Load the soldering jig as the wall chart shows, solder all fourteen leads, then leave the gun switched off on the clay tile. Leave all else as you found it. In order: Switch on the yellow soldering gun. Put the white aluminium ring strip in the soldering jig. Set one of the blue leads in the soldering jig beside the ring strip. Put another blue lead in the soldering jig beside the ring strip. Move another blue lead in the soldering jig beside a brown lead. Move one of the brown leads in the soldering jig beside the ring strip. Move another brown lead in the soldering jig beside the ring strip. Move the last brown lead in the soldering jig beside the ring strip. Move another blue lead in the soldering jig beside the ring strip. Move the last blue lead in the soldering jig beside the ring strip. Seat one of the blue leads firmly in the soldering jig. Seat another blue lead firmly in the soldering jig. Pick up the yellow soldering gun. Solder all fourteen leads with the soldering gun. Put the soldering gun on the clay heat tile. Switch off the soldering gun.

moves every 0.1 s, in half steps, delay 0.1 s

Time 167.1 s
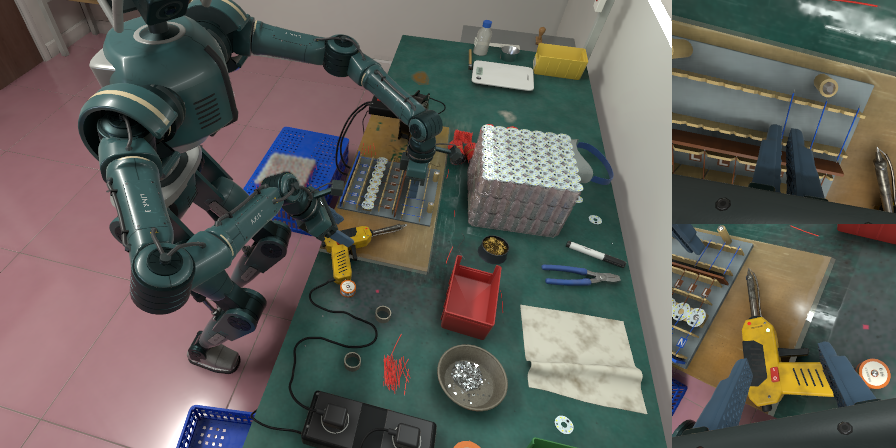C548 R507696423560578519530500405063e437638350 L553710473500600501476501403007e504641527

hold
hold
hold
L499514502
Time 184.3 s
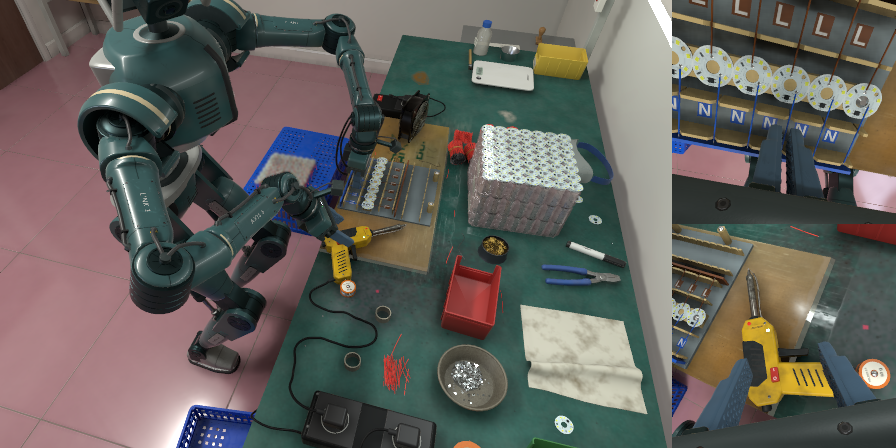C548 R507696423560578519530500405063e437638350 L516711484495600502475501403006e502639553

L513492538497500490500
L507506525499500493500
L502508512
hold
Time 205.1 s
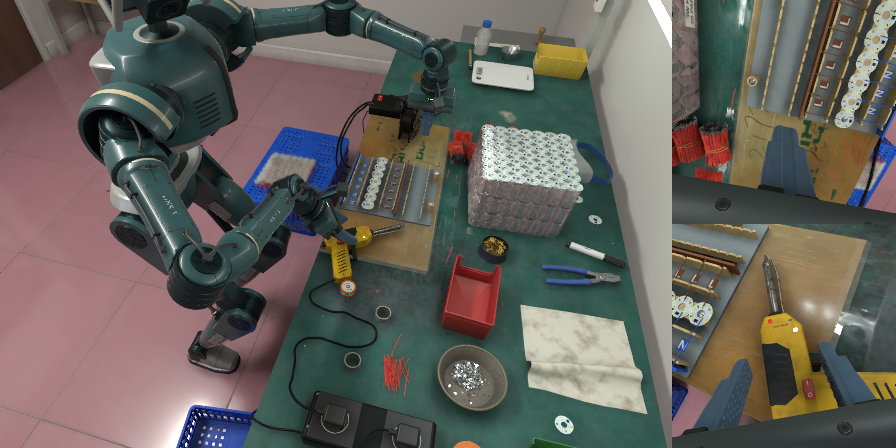C548 R510707434560578519530500405063e447647358 L561681502500600500403500525000e503625550

hold
hold
hold
hold
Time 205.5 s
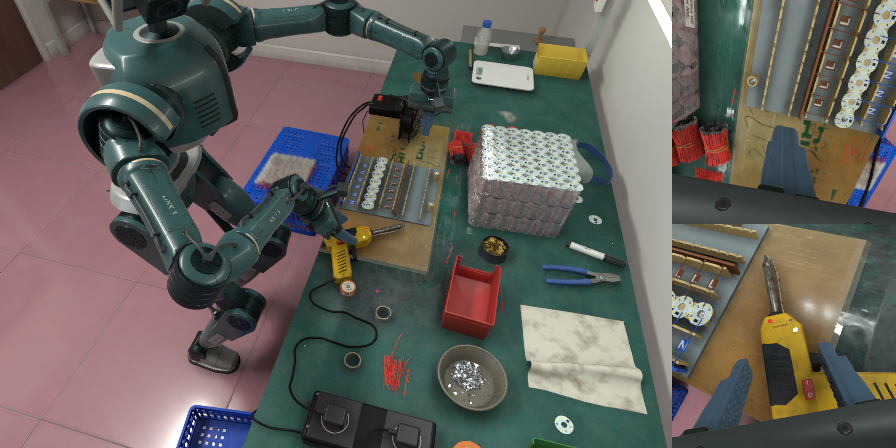C548 R510707434560578519530500405063e447647358 L561681502500600500403500525000e503625550

hold
hold
hold
hold
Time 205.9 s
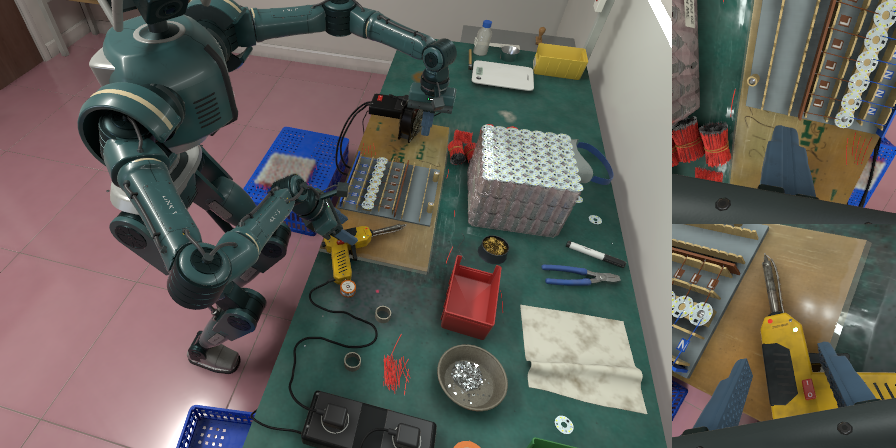C548 R510707434560578519530500405063e447647358 L561681502500600500403500525000e503625550

hold
hold
hold
hold
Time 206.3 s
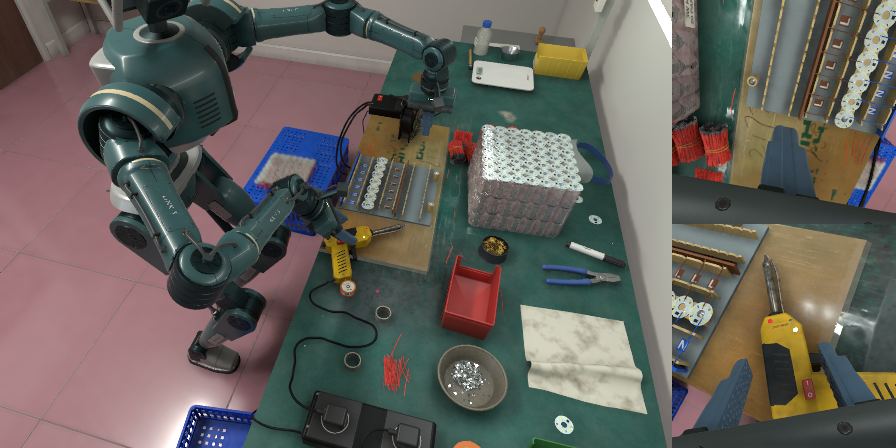C548 R510707434560578519530500405063e447647358 L561681502500600500403500525000e503625550

hold
R509514504
R519526507
R524532510
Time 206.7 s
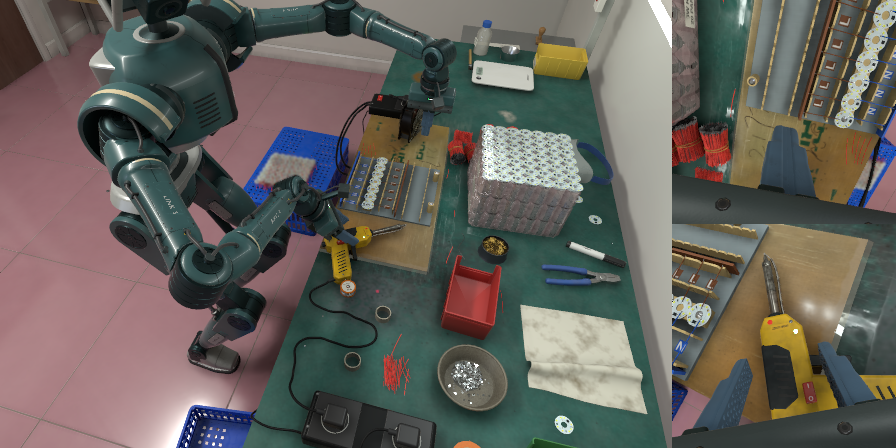C548 R511709435560578519530500405063e448648358 L561681502500600500403500525000e503625550

R525532508
R521528506
R516522504e513504512
R511512504 L497500497497502503500
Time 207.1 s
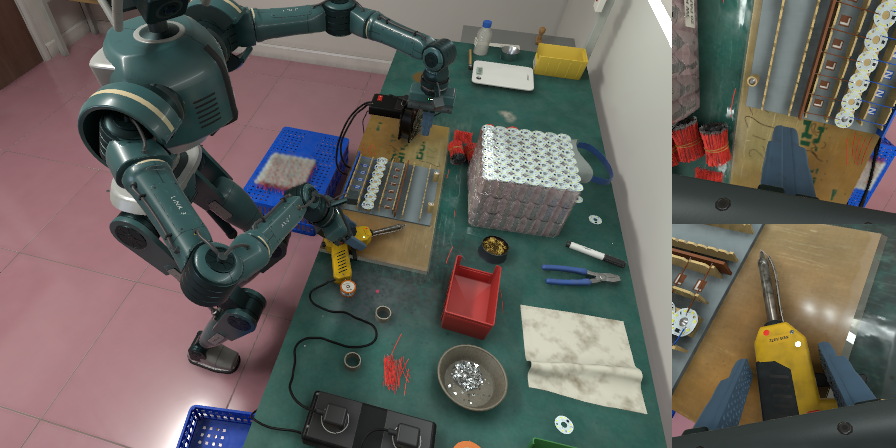C548 R516716436560578519530500405063e451651361 L561681502500600500403500525000e503625550

R508506501500500500460 L492502493491504505500
R502504501500500500460 L486502486484506509500
R500500500500500500460 L481502482478508511500
R499492502500500500460 L477500478474510516500
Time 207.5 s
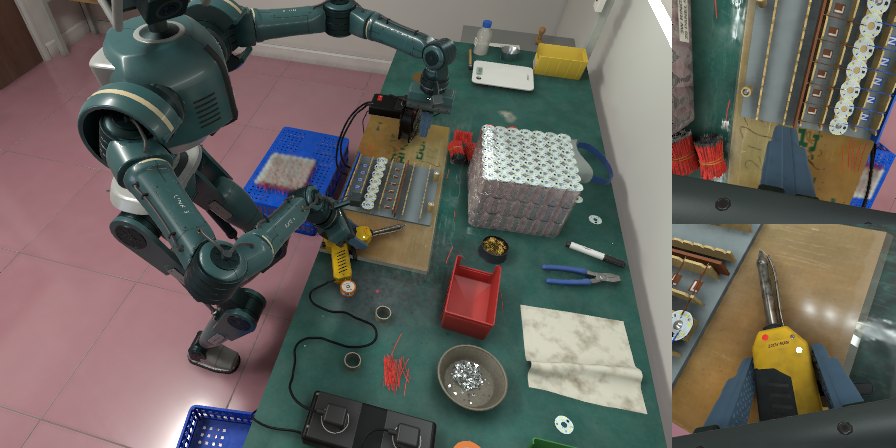C548 R517717436560578519530500405047e452651363 L559682500495600492404498528000e503626551

R500480500500500500490 L472500474471512518500
R500462500500500500490 L470500473469512518500
R500448500500500500490 L470500473467512517500
R498430506497498501500 L470498473467512517500
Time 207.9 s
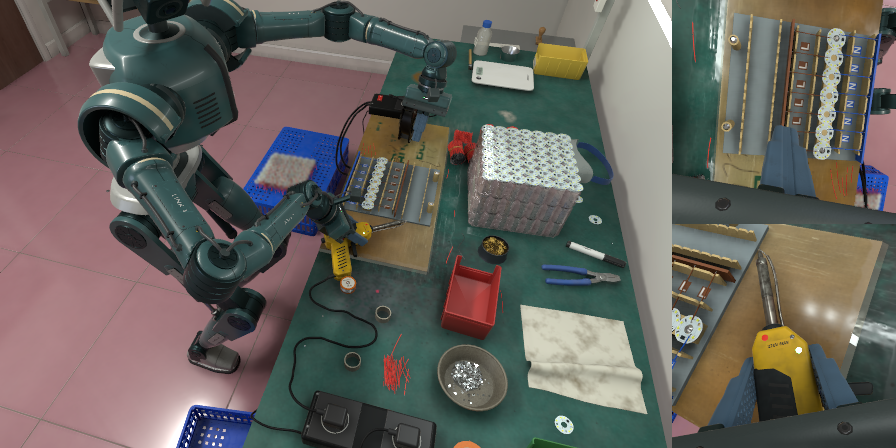C548 R517712437560578519530501405046e452650362 L553682495482594472407493537000e502630553

R497422514496494505500 L473498472469512518500
R497428533491490511500e539446520 L472498474469512518500e501520498
R496442552486484518500 L470498473468512520500
R494454562484480524500 L471500475468510520500
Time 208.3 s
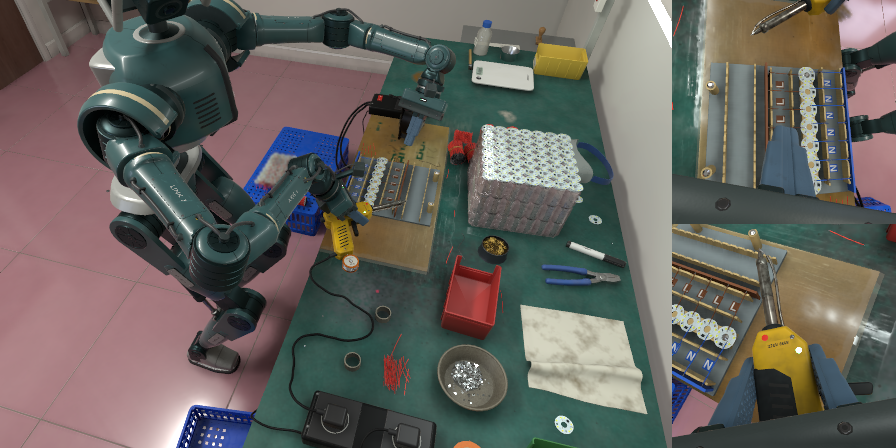C548 R517697441554582519535499406046e455641362 L547681489467582454412491547000e502636554

R491462565484478524500 L472502474469512518500
R491466565484478524500 L471504475469512518500
R491466565484478524500 L471504475467512517500
R493468566484478524500 L471506475467512517500
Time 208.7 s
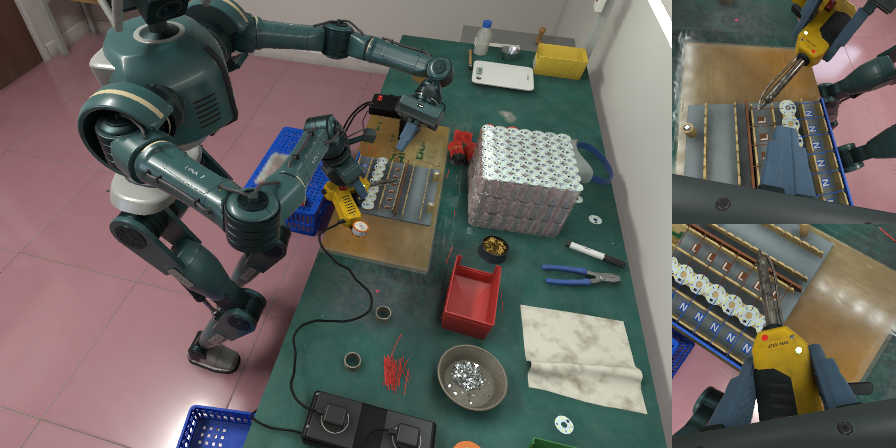C548 R515689455536592517549497413046e468633374 L541682484452565440418492557000e501642552

R494476564482478523500 L471508475469512518500
R492490563482478523500 L470508477469512518500
R492504562484478524500e534488587 L472508478469512518500
R493516555487482521500 L477506482472510515500
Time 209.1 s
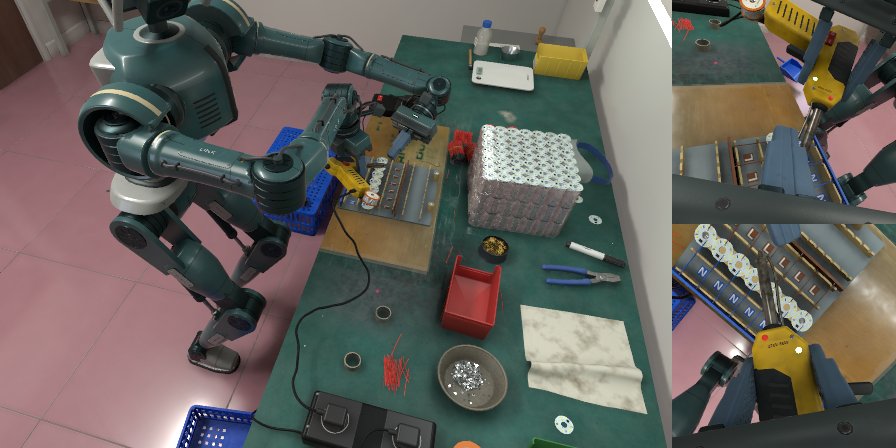C548 R514686469517598511563498423046e477628391 L535683479440543432424496565000e500650548

R495520543490486515500 L481506484478508513500
R495518528492490510500 L487504490485506509500
R498512516493494506500 L492502493491504505500
R499506508 L496500499
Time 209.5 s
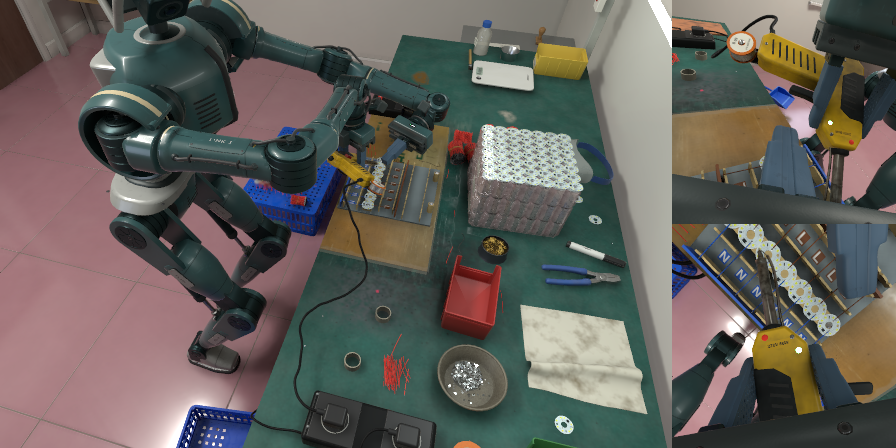C548 R513690478505600506571500429046e482629405 L531684476433527431428500570000e500656542

L498500499
hold
hold
hold
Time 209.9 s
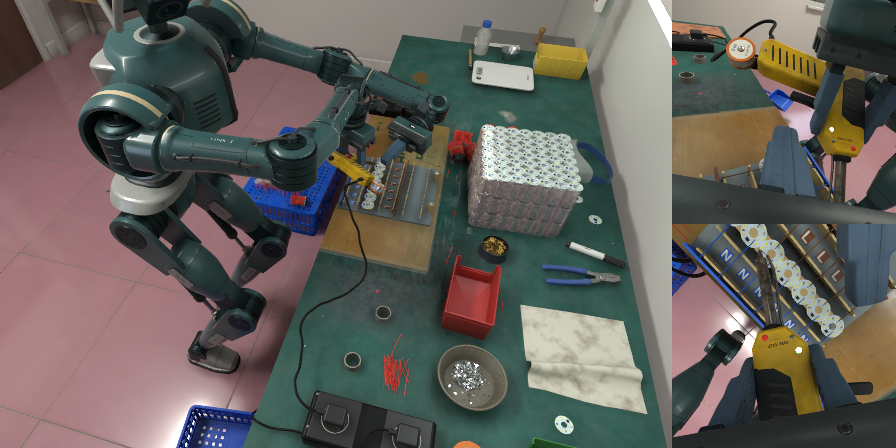C548 R513690478505600505571500430046e482629407 L531684476433526431428500570000e499656541

hold
hold
hold
hold
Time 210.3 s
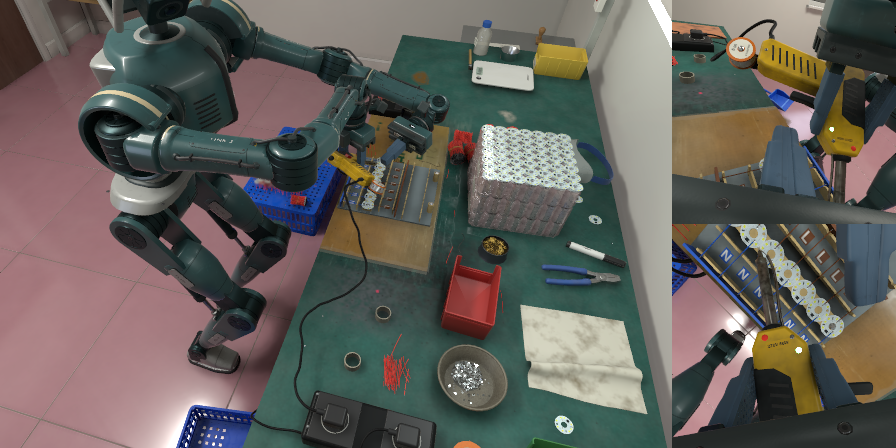C548 R513690478505600505571500430046e482629406 L531684476433527431428500570000e500656541

hold
hold
hold
hold
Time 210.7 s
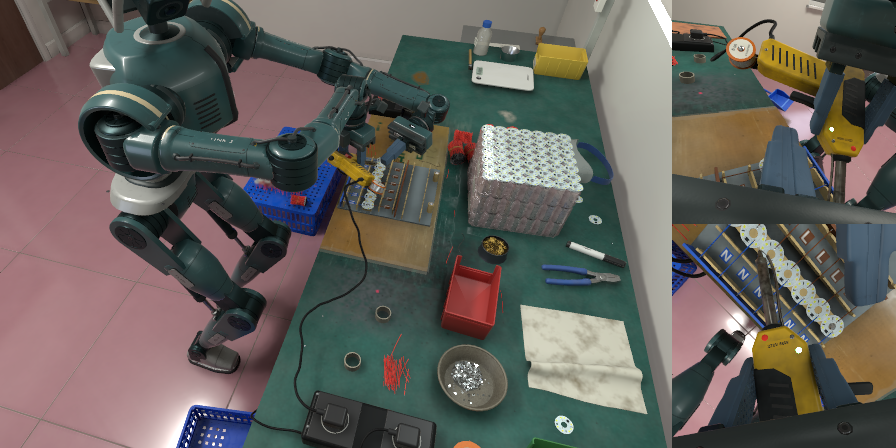C548 R513690478505600505571500429046e482629406 L531684476433527431428500570000e500656541

hold
hold
hold
hold
